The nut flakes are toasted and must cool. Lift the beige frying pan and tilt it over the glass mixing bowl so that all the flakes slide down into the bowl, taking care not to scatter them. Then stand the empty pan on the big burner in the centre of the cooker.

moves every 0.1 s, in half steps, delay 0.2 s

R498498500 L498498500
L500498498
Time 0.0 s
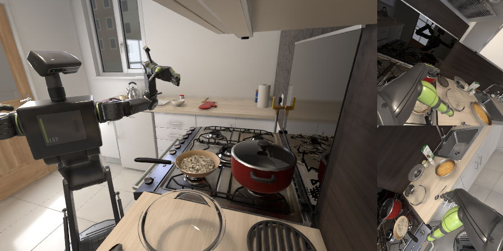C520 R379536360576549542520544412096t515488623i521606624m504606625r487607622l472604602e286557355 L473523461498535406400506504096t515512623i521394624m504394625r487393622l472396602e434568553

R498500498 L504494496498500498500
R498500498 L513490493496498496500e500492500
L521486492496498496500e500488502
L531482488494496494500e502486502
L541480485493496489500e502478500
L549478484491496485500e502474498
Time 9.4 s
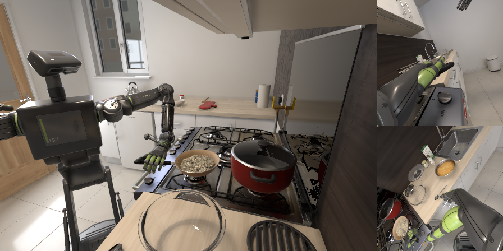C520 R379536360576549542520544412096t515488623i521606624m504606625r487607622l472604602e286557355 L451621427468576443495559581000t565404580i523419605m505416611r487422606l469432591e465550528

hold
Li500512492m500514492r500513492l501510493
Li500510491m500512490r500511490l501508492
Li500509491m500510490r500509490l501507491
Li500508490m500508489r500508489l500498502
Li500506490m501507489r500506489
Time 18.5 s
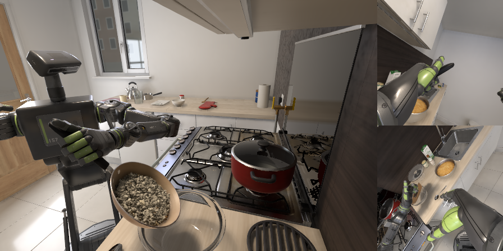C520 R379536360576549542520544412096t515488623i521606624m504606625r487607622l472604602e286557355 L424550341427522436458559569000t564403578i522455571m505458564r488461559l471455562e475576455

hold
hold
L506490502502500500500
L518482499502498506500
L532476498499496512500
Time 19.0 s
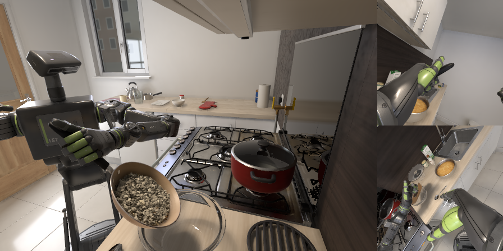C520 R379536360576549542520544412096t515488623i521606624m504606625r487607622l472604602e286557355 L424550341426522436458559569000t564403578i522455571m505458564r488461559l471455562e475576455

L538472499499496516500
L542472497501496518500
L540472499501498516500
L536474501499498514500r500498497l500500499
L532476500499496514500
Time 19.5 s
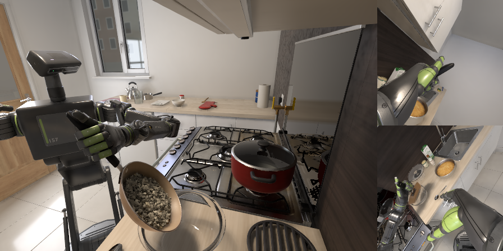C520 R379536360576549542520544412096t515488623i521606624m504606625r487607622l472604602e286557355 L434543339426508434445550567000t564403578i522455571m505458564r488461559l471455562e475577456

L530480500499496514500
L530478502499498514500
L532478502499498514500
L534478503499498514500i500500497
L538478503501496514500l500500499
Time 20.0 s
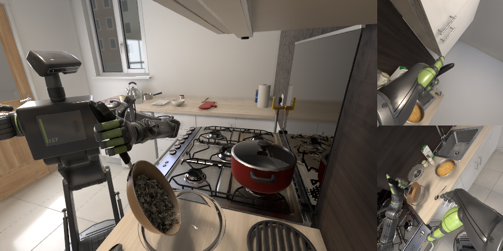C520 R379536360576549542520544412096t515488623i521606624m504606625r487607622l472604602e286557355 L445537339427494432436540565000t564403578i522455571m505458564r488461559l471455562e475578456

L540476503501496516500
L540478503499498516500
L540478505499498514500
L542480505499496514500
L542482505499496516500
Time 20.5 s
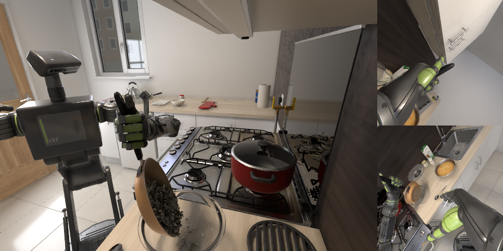C520 R379536360576549542520544412096t515488623i521606624m504606625r487607622l472604602e286557355 L457532338431480430428529563000t564403579i522455570m505458564r488461559l471455562e476577457

L540484505499498516500
L542482507499498516500l500500499
L544484507499496516500
L546486507499496516500
L546486507497496516500
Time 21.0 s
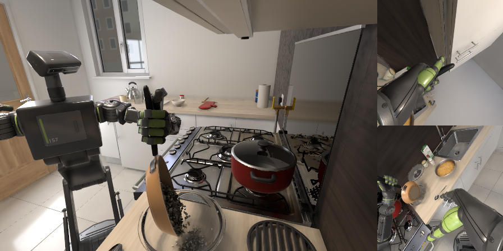C520 R379536360576549542520544412096t515488623i521606624m504606625r487607622l472604602e286557355 L470528339437468429422517561000t565403579i522455570m505458564r488461559l471455561e477574458

L547486510497496518500
L549492510499498518500
L551492510499498518500
L555492512498496520500l500500499
L557496512496496522500
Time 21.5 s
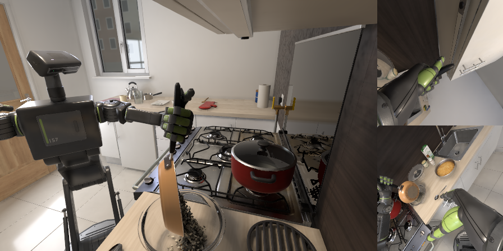C520 R379536360576549542520544412096t515488623i521606624m504606625r487607622l472604602e286557355 L485525341446456428419505558000t565404579i522455570m505458564r488461559l471455561e477572459

L563500515496496524500
L565502515496496526500
L565504517496496526500
L563508517496496524500l500500499
L563510519496496526500
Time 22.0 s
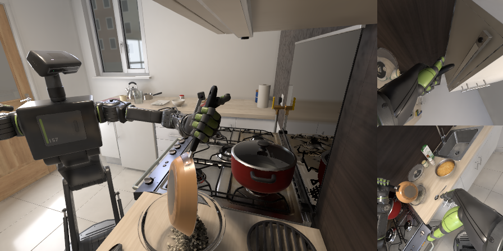C520 R379536360576549542520544412096t515488623i521606624m504606625r487607622l472604602e286557355 L504526344460442429418488555000t565404579i522455571m505458564r488460559l471455561e478568461

L561514519496496526500
L559516518494496526500
L557518516494496524500l500500499
L543514513497496520500
L527508510497498514500
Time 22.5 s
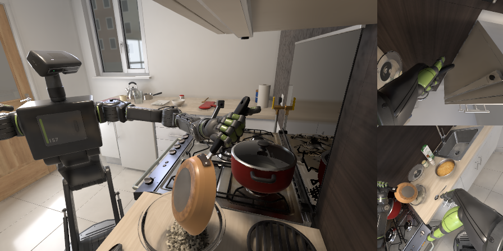C520 R379536360576549542520544412096t515488623i521606624m504606625r487607622l472604602e286557355 L523530349477432430420472553000t565404579i522455571m505458564r488460559l471456561e478567461

L512502505
L500496502500500506500l500500499
L496494502
hold
hold
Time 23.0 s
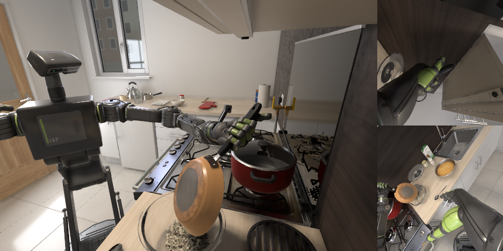C520 R379536360576549542520544412096t515488623i521606624m504606625r487607622l472604602e286557355 L529533350484429431422466553000t565404579i522455571m505458564r488460559l471456560e478566460

hold
L494494502l500500499
L494492502
L494492502500500504500
hold
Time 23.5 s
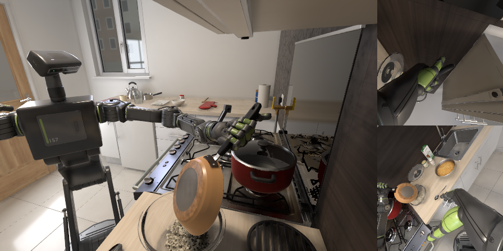C520 R379536360576549542520544412096t515488623i521606624m504606625r487607622l472604602e286557355 L529533350484429431422466553000t565404579i522455571m505458564r488460559l471456560e478566460

hold
hold
L482488497500500496500
L464480493503502490500
L445474488503504484500
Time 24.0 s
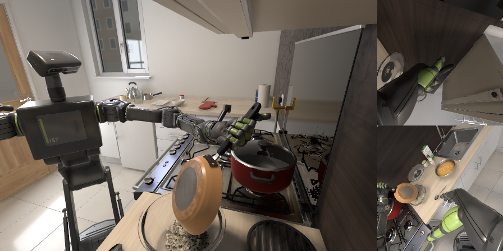C520 R379536360576549542520544412096t515488623i521606624m504606625r487607622l472604602e286557355 L529532350484429431422466553000t565404579i522455571m505458564r488460559l471456560e478567460

L429468487504504476500
L415466482506504472500
L405466481506504468500
L399470482507506466500
L399474484507508466500
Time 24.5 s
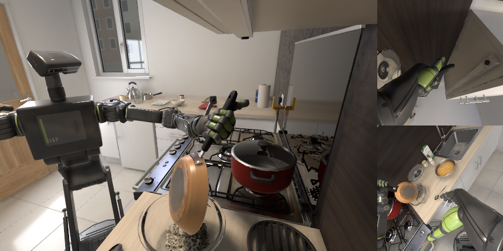C520 R379536360576549542520544412096t515488623i521606624m504606625r487607622l472604602e286557355 L511526346467438429418482554000t565404579i522455571m505458564r488460559l471456560e478568461

L400478490505510466500
L402480499502512468500
L407486509502512468500
L412488517500514468500
L418494526500518468500
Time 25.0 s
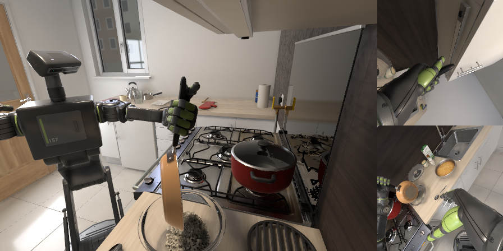C520 R379536360576549542520544412096t515488623i521606624m504606625r487607622l472604602e286557355 L484522344443455431421506561000t565404579i522455571m505458564r488460559l471456560e478567462

L423496534498520468500l500500499
L431500543498522470500
L436504549498524470500
L443506558498524470500
L447510564496522470500
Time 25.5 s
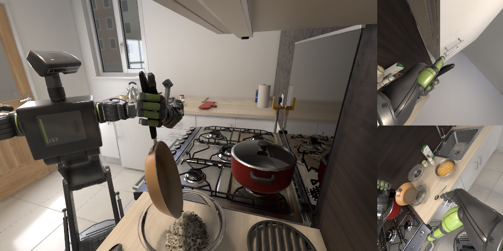C520 R379536360576549542520544412096t515488623i521606624m504606625r487607622l472604602e286557355 L463522353422473444438527574000t565404579i522455571m505458564r488460559l471457560e480558470

L450516574494520467500
L456520581494518467500
L461526585495516465500
L467532590495512464500
L473538590493508465500
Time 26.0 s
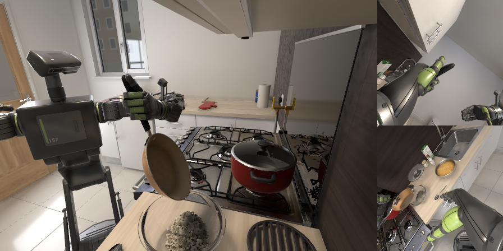C520 R379536360576549542520544412096t515488623i521606624m504606625r487607622l472604602e286557355 L449528373408495461463544581000t565404579i522455570m505458564r488460559l471457560e481554484

L477540591493506465500
L481544589493504465500
L487548587493502465500i500500497
L491552588491502465500
L496552586491500465500
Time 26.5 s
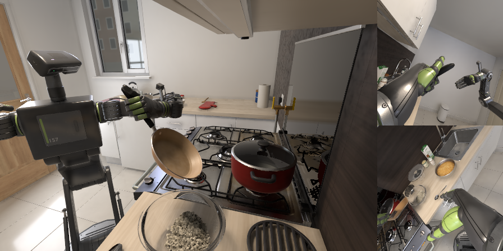C520 R379536360576549542520544412096t515488623i521606624m504606625r487607622l472604602e286557355 L444541398408519466482557580000t565404579i522455570m505458564r488460559l471457560e477558504

L500556584491498465500
L502558582491496465500e455528569
L506560581490496467500e451534565
L512560579490496467500
L518562578490494467500
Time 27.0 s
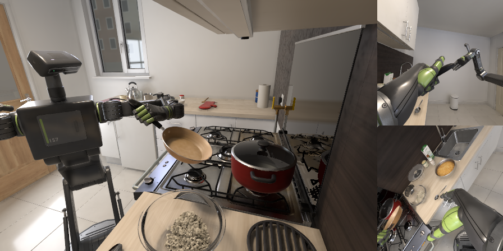C520 R379536360576549542520544412096t515488623i521606624m504606625r487607622l472604602e286557355 L444559421417540461498566575000t565404579i522455570m505458564r488461559l471457560e467566526

L523564574490494467500
L529562572492492469500
L537562569494490469500e449522536
L545560566494490471500
L552556560494488475500
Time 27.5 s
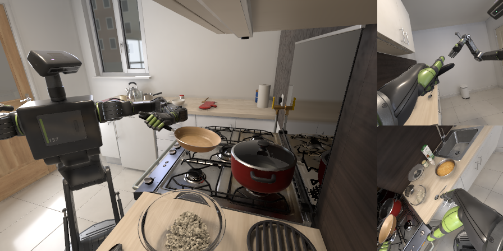C520 R379536360576549542520544412096t515488623i521606624m504606625r487607622l472604602e286557355 L452578442432556452510571569000t565404579i522455570m505458564r488461559l471457560e451572542

L562554553496484478500e475512514
L573548544499482482500e488514505
L582540534501478488500e502512496
L588534525501476492500e511510491
L591532521501476492500
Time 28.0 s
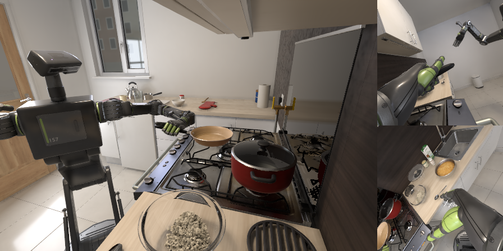C520 R379536360576549542520544412096t515488623i521606624m504606625r487607622l472604602e286557355 L470594456449563441510572568000t565404579i522455570m505458564r488461559l471457560e443577547

L587532519501478492500
L577532518502480494500
L563532515502484494500e521510482
L543526509500488494500
L526518504500492494500
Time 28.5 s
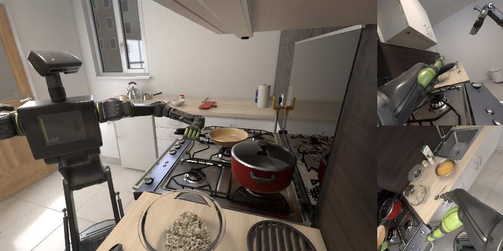C520 R379536360576549542520544412096t515488623i521606624m504606625r487607622l472604602e286557355 L494604461462563432496572569000t565403579i522455570m505458564r488461559l471457560e449578542

L512506501
hold
hold
L496496502503500490500
L498496502
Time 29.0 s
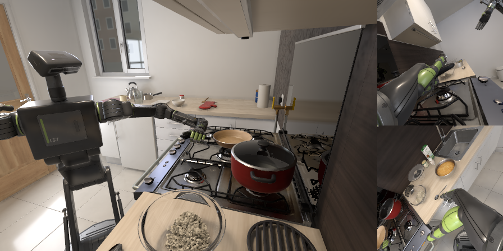C520 R379536360576549542520544412096t515488623i521606624m504606625r487607622l472604602e286557355 L500608462466563430493572569000t565403579i522455570m505458564r488461559l471457560e452581540

L498494502503500490500
L498496500
L498496500
hold
hold
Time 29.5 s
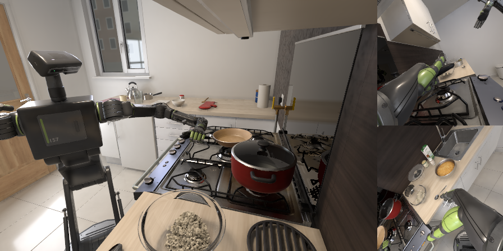C520 R379536360576549542520544412096t515488623i521606624m504606625r487607622l472604602e286557355 L500609462468565431495572569000t565403579i522455570m505458564r488461559l471457560e451580540

hold
L500496498
hold
L498496500503500492500
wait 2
L496504502502498498500
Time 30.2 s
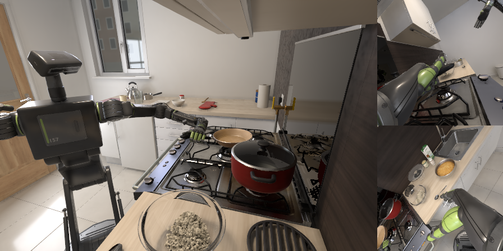C520 R379536360576549542520544412096t515488623i521606624m504606625r487607622l472604602e286557355 L500609462468565431496572570000t565403579i522455570m505458564r488461559l471457560e452580540

L494512502504498500500
L492520503504500500500
L492522503504500500500
L494522502504500498500
L496518502504500496500
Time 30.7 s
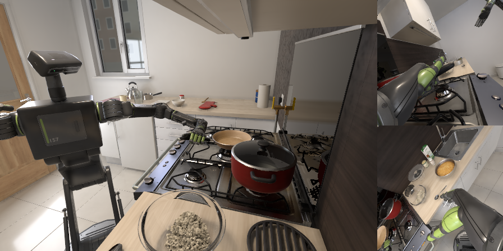C520 R379536360576549542520544412096t515488623i521606624m504606625r487607622l472604602e286557355 L499612462467565432493571571000t565403579i522455570m505458564r488461559l471457560e451580540

L498514502
L498510500
Le502508494
hold
hold
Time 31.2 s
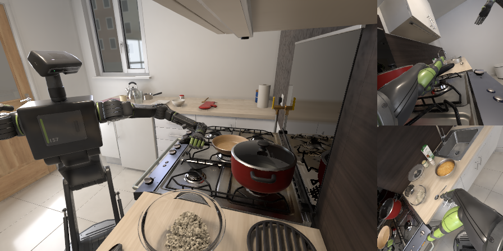C520 R379536360576549542520544412096t515488623i521606624m504606625r487607622l472604602e286557355 L499618463465565433492569572000t565403579i522455570m505458564r488461559l471457560e452581539

L498498502500500500500m500499497
Li500500506m500498510r500498510l500500505
L498498500i500485522m500483535r500485534l499489523
Li501467532m500461544r499465544l498480528
Li501468525m500466531l497476522
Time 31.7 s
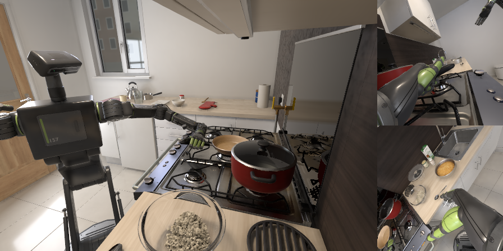C520 R379536360576549542520544412096t515488623i521606624m504606625r487607622l472604602e286557355 L499618463465565432491570571000t565404579i522456572m505459566r488461561l471457561e452582539

L498498500500500500500i501479511
Li501492502m500489503r499489503l499492503
hold
L498496500l500499500
L498484498i500499500
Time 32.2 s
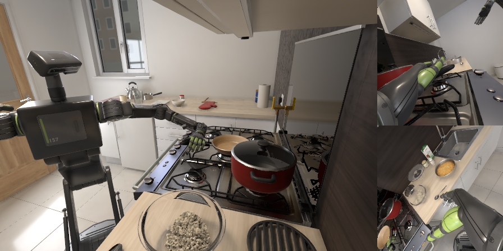C520 R379536360576549542520544412096t515488623i521606624m504606625r487607622l472604602e286557355 L499618462465565433492569572000t565404580i523421605m505421610r487425605l468432591e452582539

L498468496
L496450496e495488508
L490438495e491488511
L480428498e478486520
L465424505e472486526
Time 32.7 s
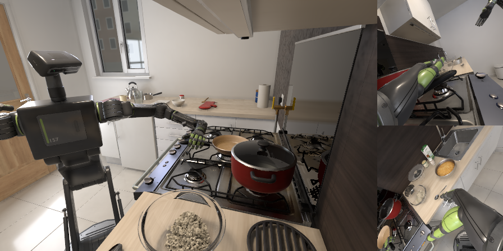C520 R379536360576549542520544412096t515488623i521606624m504606625r487607622l472604602e286557355 L499611462465565433492569572000t565404580i523419605m505416611r487421606l468431591e451580540

L453424511e460488531
L445428514
L447436514
L453446512
L465460509
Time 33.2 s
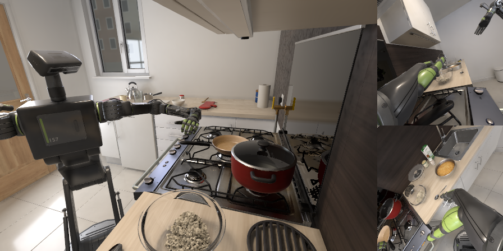C520 R379536360576549542520544412096t515488623i521606624m504606625r487607622l472604602e286557355 L489592464466566433492569572000t565404580i523419605m505416611r487421606l468431591e442576548

L477474506
L490488501
L496496500
hold
hold
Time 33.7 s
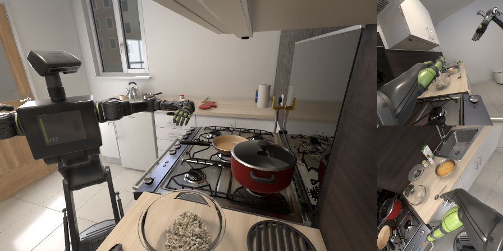C520 R379536360576549542520544412096t515488623i521606624m504606625r487607622l472604602e286557355 L481583466465565433492569572000t565404580i523419605m505416611r487421606l468431591e435573552

hold
hold
hold
hold
hold
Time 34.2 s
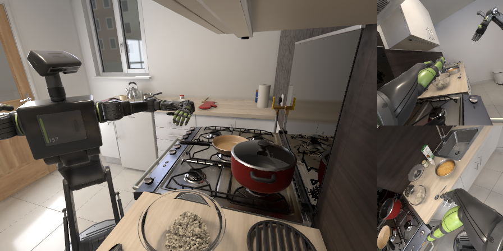C520 R379536360576549542520544412096t515488623i521606624m504606625r487607622l472604602e286557355 L481583466465565433492569571000t565404580i523419605m505416611r487421606l468431591e435573552

hold
hold
hold
hold
hold
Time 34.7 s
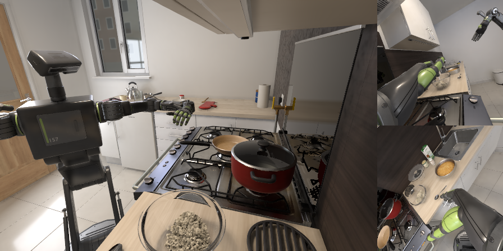C520 R379536360576549542520544412096t515488623i521606624m504606625r487607622l472604602e286557355 L481583466465565433492569571000t565404580i523419605m505416611r487421606l468431591e435573552

done
